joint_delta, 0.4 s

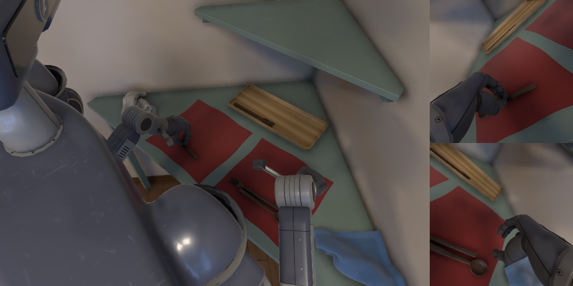R joints 88 49 -100 127 29 -76 36, 403 -248 92, 0 0 -100, 100 -2 0, 35, tips 14 22 125, 24 72 125, 6 71 126, -10 40 66, -21 40 59. L joints 25 -21 -24 127 -3 -70 -9, 357 172 22, 1 0 -100, -100 6 -1, 0, tips 15 -42 122, 23 -51 124, 6 -54 124, -10 -43 56, -22 -41 51. Torso joints 554. Base. Camera 30 -307 776, 42 41 -81, 65 -76 -5

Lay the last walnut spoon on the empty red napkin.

R500500500500500500500501t500500500i500500500m500500500r500500499l500500500 L500499500499500502500521t500514503i501486501m500490501r500502507l501502508 B500500500
